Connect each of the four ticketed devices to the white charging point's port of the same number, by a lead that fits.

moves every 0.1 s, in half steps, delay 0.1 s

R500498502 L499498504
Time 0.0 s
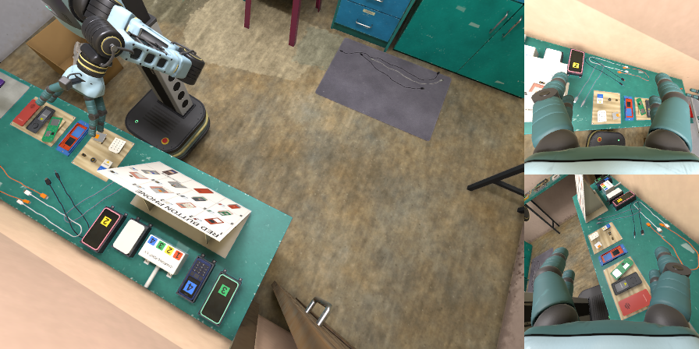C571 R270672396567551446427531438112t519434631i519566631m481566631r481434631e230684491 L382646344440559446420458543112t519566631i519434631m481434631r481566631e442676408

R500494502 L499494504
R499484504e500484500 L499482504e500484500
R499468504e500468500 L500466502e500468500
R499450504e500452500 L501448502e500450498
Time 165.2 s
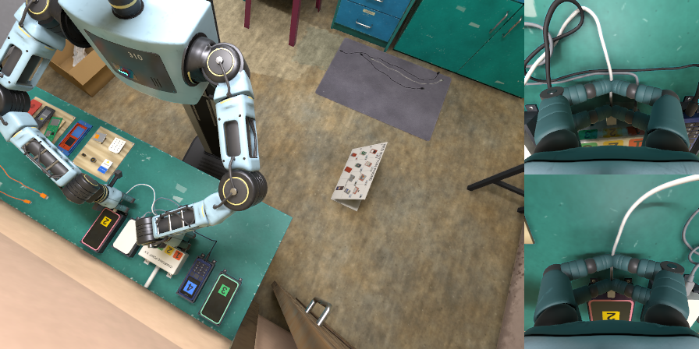C571 R377734309504600508589500455000t519495609i519506609m481505609r481494609e329649356 L434734279513599507587492451000t519505610i519494610m481494607r481506607e491647292

hold
R485498476 L489498479
R490498483 L493498486
R496500493 L497498495
R500500502 L501498504
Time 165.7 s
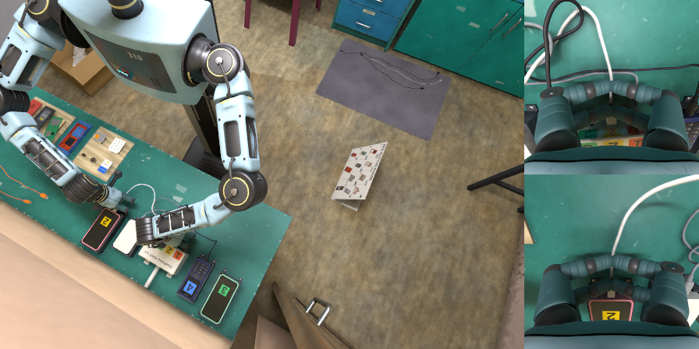C571 R377734309504600508589500455000t519495609i519506609m481505609r481494609e329649356 L434734279513599507587492451000t519505610i519494610m481494608r481506608e491647292

R501500504 L502498507
R501498504
L501498502
R498496500 L500498500
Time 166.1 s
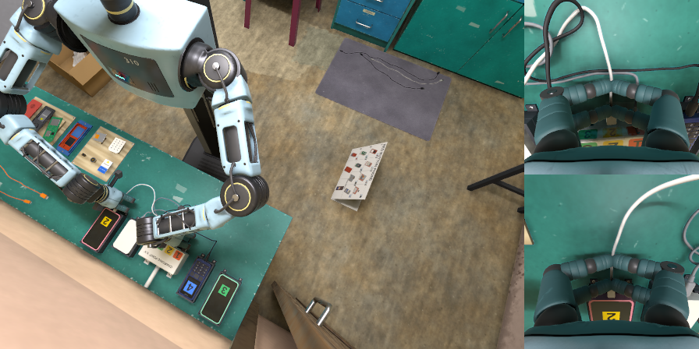C571 R377734309504600508589500454000t519495609i519506609m481505609r481494609e327649357 L434734279513599507587492451000t519505610i519494610m481494608r481506608e494646292

Lt500486488i500519482m500514487r500487487
Rt500511491i500484486m500486487r500515487 Lt500489491i500516487m500510491r500490491
Lt500491494i500512491m500506495r500494495
Rt500512489i500482483m500484484r500516484
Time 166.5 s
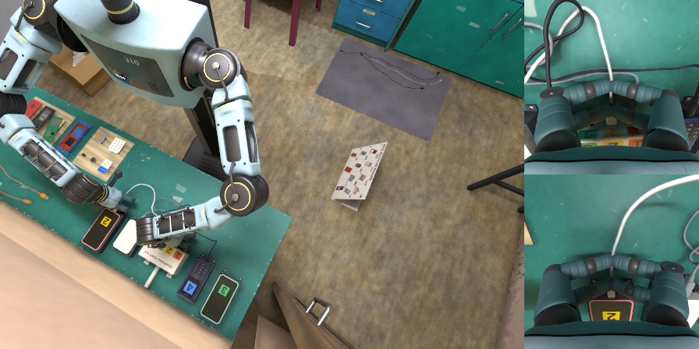C571 R377734309504600508589500454000t519495609i519506609m481505609r481494609e327649357 L434734279513599507587492451000t519505610i519494610m481494608r481506608e494646292

Rt500513488i500481481m500483482r500518482
Lt500491493
Rt500511490i500483484m500485485r500515485 Lt500494494i500510492m500505496r500496496
Rt500500495i500495492m500497493r500504493 Lt500503497i500500496m500497499r500504499
Rt500489499i500510499m500511499r500490499 Lt500510498i500489498m500487501r500513501
Rt500486500i500516500m500517500r500484500 Lt500513499i500485499m500484502r500516502
Rt500486502i500517502m500518502r500483502 Lt500514500m500484502
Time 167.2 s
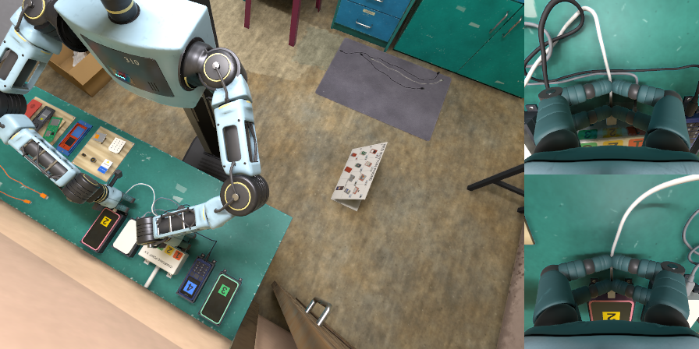C571 R377734310504600508589500454000t519493607i519507607m481506607r481493607e327649357 L434734279513599507587492451000t519508609i519492609m481491607r481509607e494646292

Rt500490502i500510502m500511502r500489502 Lm500492501
Rt500495501m500504501r500496501 Lt500505500i500496500m500497500
Rt500498500
R500496502 L501496502
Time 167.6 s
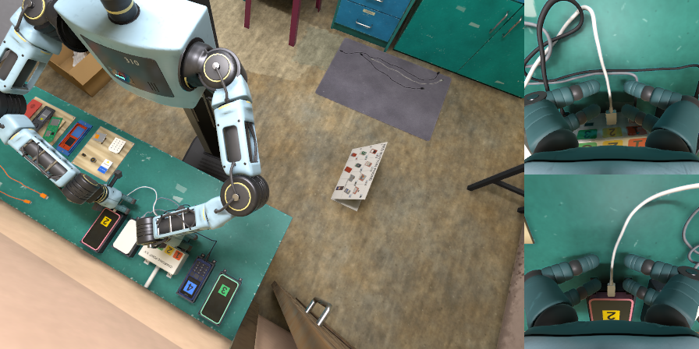C571 R377734309504600508589500454028t519478609i519522609m481522609r481478609e327649357 L434734279513599507587492451026t519521609i519479609m481478609r481521609e494646292

R500494502 L500494502
R500484502 L501484502
R497470503498498500500 L501470502498500500500
R480462507494488501500 L516462502494500501500
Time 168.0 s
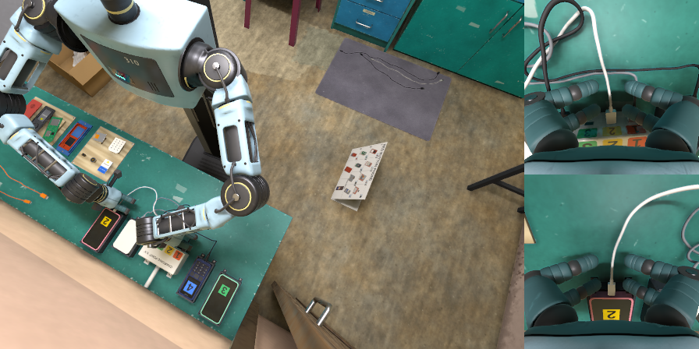C571 R377733309504600508589500454028t519478609i519522609m481522609r481478609e327649357 L434733279513599507587492451028t519522609i519478609m481478609r481522609e494646292

R450464512489474503500 L537458501487500501500e545468501
R415476519481458510500e445460548 L568464498477500503500
R381490523474442514500 L601474498466502506500
R358500525469430519500 L627482496457502506500
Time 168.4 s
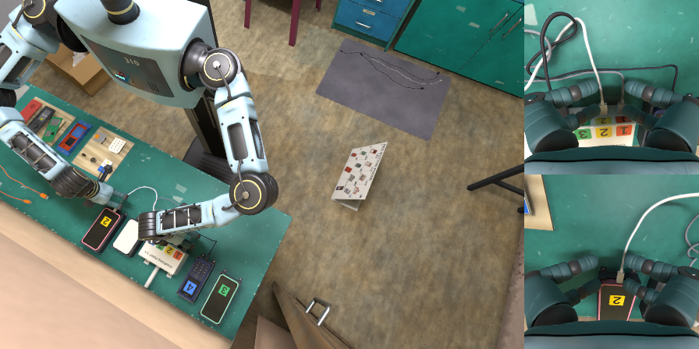C571 R371728310502600503594499465028t519478609i519522609m481522609r481478609e321644361 L439727278512599501587490452028t519522609i519478609m481478609r481522609e501641292

R345504526468422523500 L639484497453502507500
R341504527471420526500 L643484496453500509500
R339504527479420526500 L645486496451500509500
R337502526492418523500 L641486495453502507500
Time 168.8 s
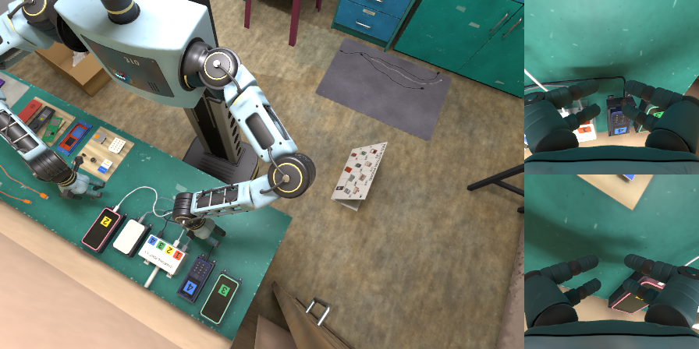C571 R346728313494598484600507505028t519478609i519522609m481522609r481478609e310638378 L460725277508597476587482455028t519522609i519478609m481478609r481522609e523636302

R335500526508418516500e480464559 L633486495453502507500
R333498525522418511500e489466530 L608488495462502505500
R334498523530416505500 L577490498472502504500
R341498521531418501500 L546494499483500502500
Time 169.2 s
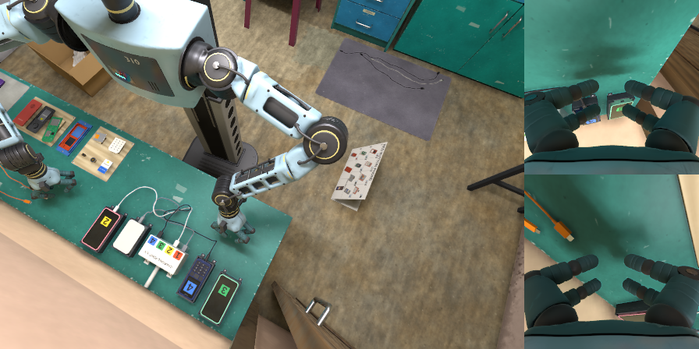C571 R320728318492598481586516549028t519478609i519522609m481522609r481478609e306633389 L482723275503588452588475460028t519522609i519478609m481478609r481522609e540631320

R352498517528422496500 L523498499492500500500
R379496514522434495500
R417498511515452496500
R453498507509472498500 L501498502
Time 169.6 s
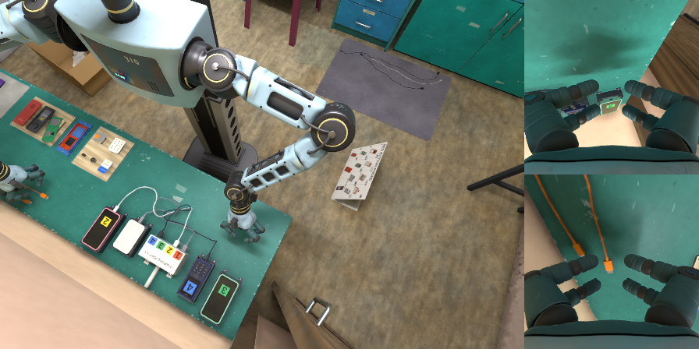C571 R295728321499600495557505582028t519478609i519522609m481522609r481478609e306632387 L488722275502584446588473461028t519522609i519478609m481478609r481522609e543628325

hold
R493498502502494500500
hold
hold
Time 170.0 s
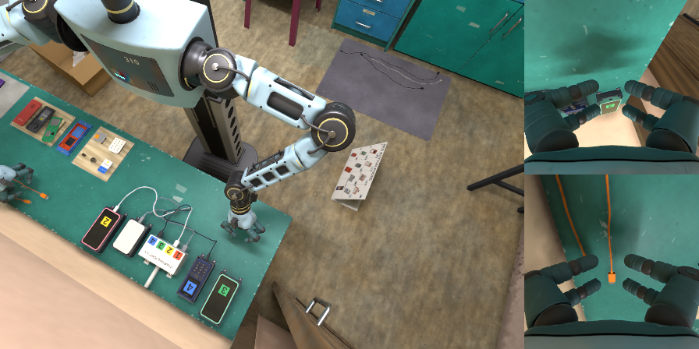C571 R289728321500600499546500589028t519478609i519522609m481522609r481478609e307633385 L488722275502584446588472461028t519522609i519478609m481478609r481522609e543628325

hold
R504504501t500505500i500495500m500495500r500505500
R509510498
R516524494501500502500t500505500i500495500m500495500r500505500
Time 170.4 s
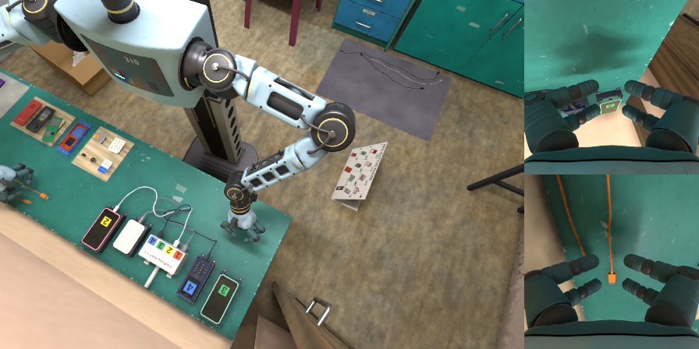C571 R289729321500600499546500589024t519480609i519520609m481520609r481480609e307634385 L488722275503584446588472461028t519522609i519478609m481478609r481522609e543628325

R523538491t500502499i500497498m500497498r500503498
R523546489t500505497i500492495m500492495r500508495
R520550493t500502499i500497498m500497498r500503498
R514546495t500504498i500494497m500494497r500506497
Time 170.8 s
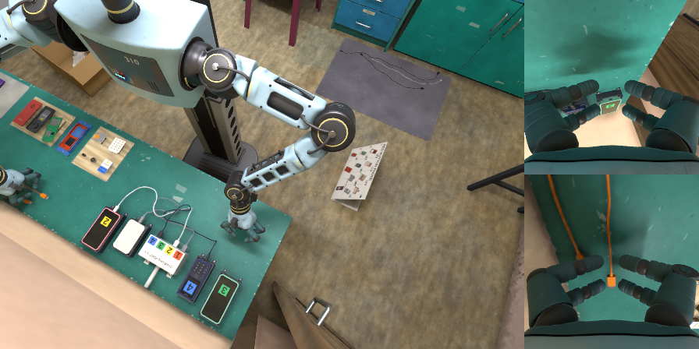C571 R292735320500600500546500589013t519485607i519514607m481514607r481486607e309636382 L488722275502584446588472461028t519522609i519478609m481478609r481522609e543628325

R508542500t500498502i500503503m500503503r500497503
R504530501t500498502m500503503
R502518500
R500510502r500497502
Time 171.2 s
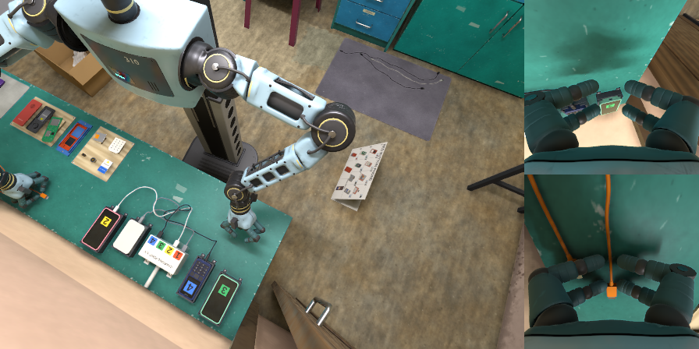C571 R293741319499600500546500589013t519485608i519514608m481514608r481486608e311640378 L488722275502584446588472461028t519522609i519478609m481478609r481522609e543628325

R501508502500498500500i500502501
Rm500502502r500497502
Ri500503502m500503502
Rt500498502
Ri500503502m500503503r500496503
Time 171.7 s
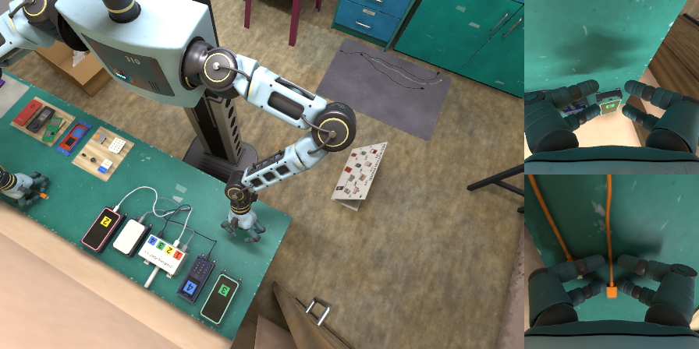C571 R293741319499600500545500589014t519485608i519515608m481515608r481485608e311641378 L488722275502584446588473461028t519522609i519478609m481478609r481522609e543628325

Rt500504502i500497502m500497502r500503502
Rt500504501i500496501
Rt500504501m500496501r500504501
Rt500505500i500495500m500501500r500499500
Rt500505500i500495500
R499510504m500502501
